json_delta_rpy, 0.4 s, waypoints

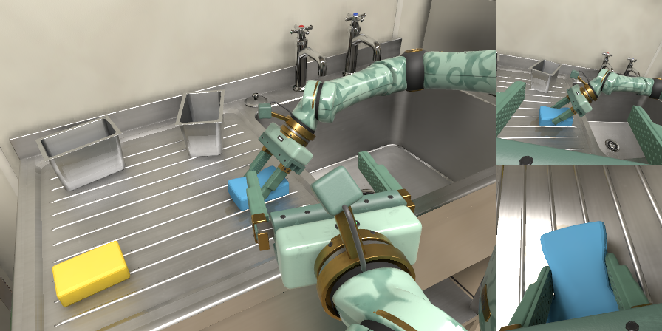R 576 -101 304, 49 52 -70, 72 -70 -1, 52. L 416 140 550, 48 -88 -7, -88 -48 4, 110. Camera 352 449 801, 32 -73 -60, -94 -35 -7

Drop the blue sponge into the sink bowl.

{"right": {"position": {"x": 34.4, "y": 26.2, "z": -2.7}, "rotation": {"roll": -0.3, "pitch": 0.4, "yaw": -0.1}, "grip": 0.46}, "left": {"position": {"x": 0.2, "y": -0.3, "z": 0.0}}}
